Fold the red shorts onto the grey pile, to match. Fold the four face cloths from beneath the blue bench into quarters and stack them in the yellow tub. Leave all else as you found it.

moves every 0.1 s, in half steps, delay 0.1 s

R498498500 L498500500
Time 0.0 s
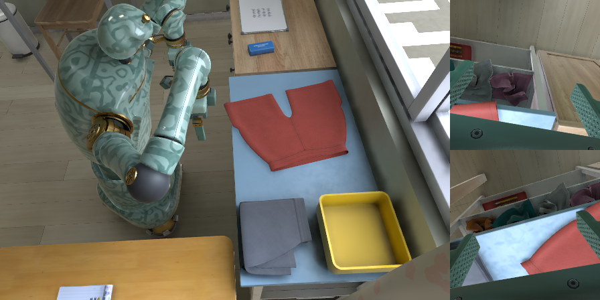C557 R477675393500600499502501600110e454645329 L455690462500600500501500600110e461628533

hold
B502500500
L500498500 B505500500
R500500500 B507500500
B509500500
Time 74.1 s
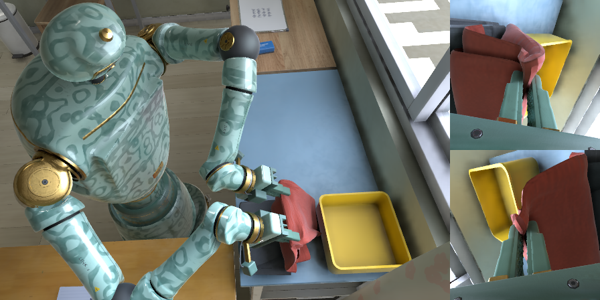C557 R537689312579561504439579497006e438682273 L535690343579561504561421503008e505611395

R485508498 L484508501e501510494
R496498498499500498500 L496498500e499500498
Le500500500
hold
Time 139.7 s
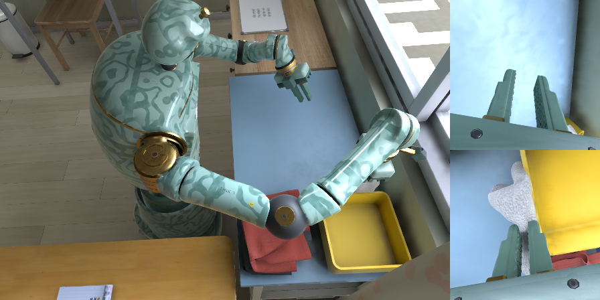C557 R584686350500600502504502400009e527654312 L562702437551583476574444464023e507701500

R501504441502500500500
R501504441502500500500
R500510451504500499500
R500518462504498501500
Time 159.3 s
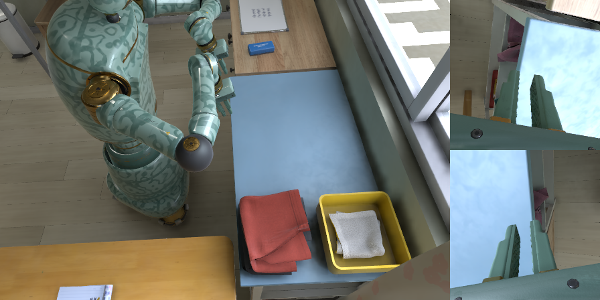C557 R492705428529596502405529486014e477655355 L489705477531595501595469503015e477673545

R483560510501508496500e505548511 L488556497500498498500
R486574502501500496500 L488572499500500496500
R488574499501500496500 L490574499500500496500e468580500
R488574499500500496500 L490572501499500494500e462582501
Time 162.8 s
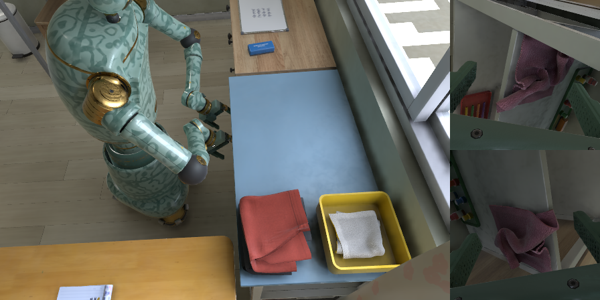C557 R495776433564576503424564497104e467701368 L489779476564577503577436504104e451713542

R508538513501496490500 L525536505501500490500
R508548515501496488492 L531544504501500488500
R508544515503496488500 L531542506501500488500
R506544515503496488492 L531544506501500488500e505506475
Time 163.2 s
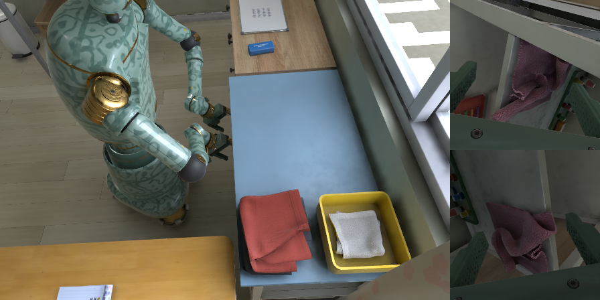C557 R497784436569572504428570495088e466705372 L495786477569572503572431503104e451714540

R508544515501496488500 L531544506501500488492e505506471
R508546515501496488492 L533542504501500488500e500508468
R508544515501496488500 L529542507501500488492e496510466
R508544515501498488500 L529544507501500488500e495512462
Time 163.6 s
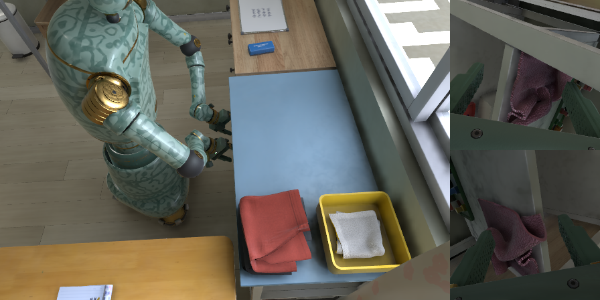C557 R499794439575565506435576494072e463711379 L501795478575565504565424503081e452716534

R508544515501498490500 L529542505501500490491
R505534509501498494500 L519532504499500494500
R504520503 L506520501
R500516502 L500516502
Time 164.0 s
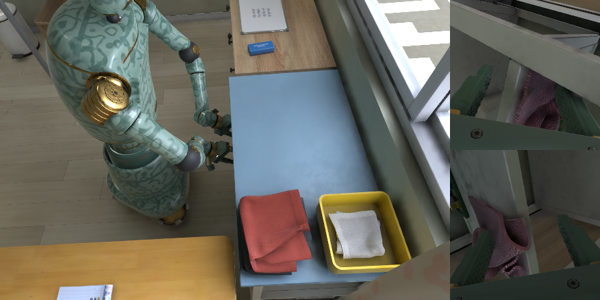C557 R501802441579561508440580494072e459716387 L506803479580561504560420503072e450718526

R502516504 L502516500
R502518502 L502516500
R502518500 L502516500
R500518502 L500516500
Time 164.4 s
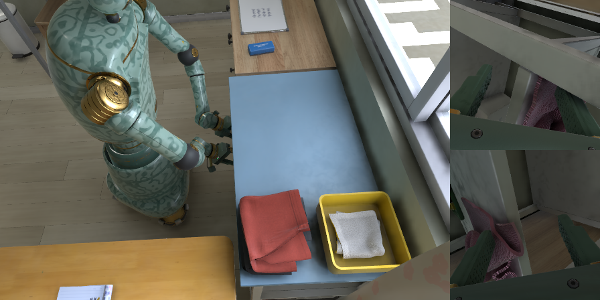C557 R501806442579561508440579494072e458717390 L507807479579561504561420503072e449719523

R502516502e496504519 L500514500
Re500502514 L500510502
R500502500
R500502500500500500500
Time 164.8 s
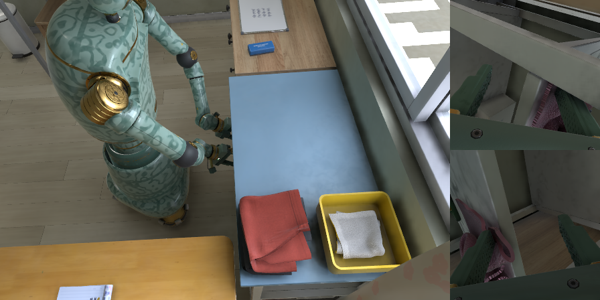C557 R501808442579560508440580494072e457718393 L507809479580560503560420503073e448720520

hold
L500500500
R498500498
R496486497 L498502500
R495472493 L496502500
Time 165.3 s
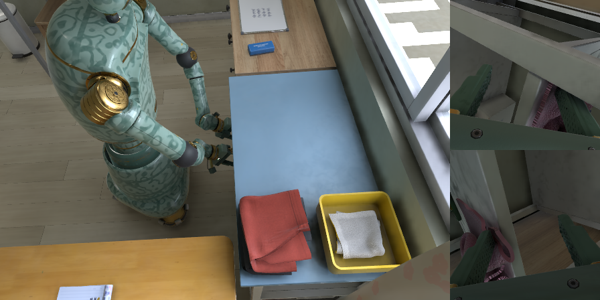C557 R501808442580560508441580494073e456718393 L507809479580560503560420503073e448720520

R496468486500500502500 L490502499
R494472481500500504500 L486502500
R493474479 L484502500
R496476480498500502500 L482502500
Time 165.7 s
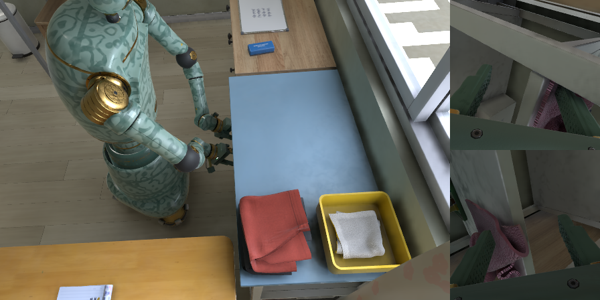C557 R500803439579561508439579494072e459716386 L506809479580560504560420503073e447721521

R494476481499500504500e515482472 L482502500
R494474481 L482502500
R493476479500500502500 L482502500
R496476480500500502500 L482502500
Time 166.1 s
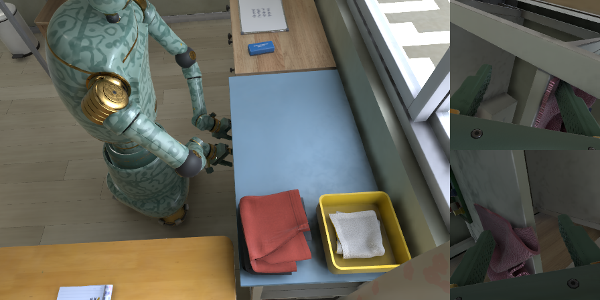C557 R499797435577563508437577494072e461712380 L503809479580560504560420503073e446721522

R496476480499500504500 L484502500
R494476481 L484502500
R494474481500500502500 L482502498
R494474481500500504500 L484500500
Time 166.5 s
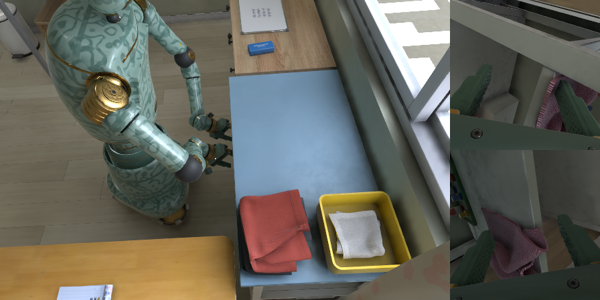C557 R498792431576565508435576493072e462709373 L500809479580560503560420503073e445722523

R496470480 L496488500500498500500e507496507
R498466482499502506500e513474472 L510472501501498496500
R498464482499500506500e513470474 L520462502501500494500
R498466484499500506500 L520462502
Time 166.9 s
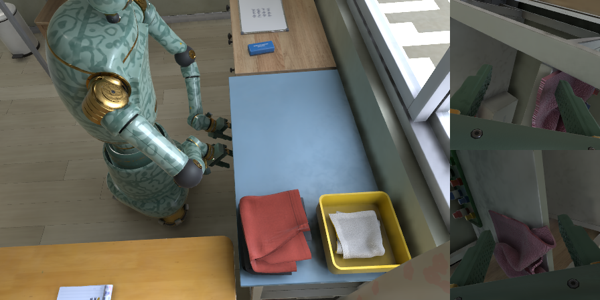C557 R497786427574567507433574494072e464704367 L499807479581559504559419503072e446722525

R499478488 L514474500500500498500
R500490496500500502500 L506490501500500498500
hold
hold
